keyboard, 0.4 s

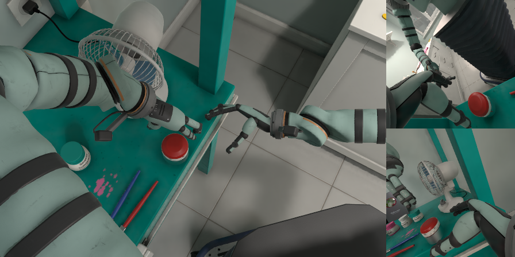R 62 768 308, -83 32 -45, -48 0 88, 80, tips 13 -7 104, 18 85 105, 4 86 105. L -40 692 281, 3 99 12, -98 0 20, 78, tips 12 7 104, 17 -83 106, 4 -85 105. Camera 844, 0 92 38, 100 0 0

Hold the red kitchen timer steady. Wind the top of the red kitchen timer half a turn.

esc
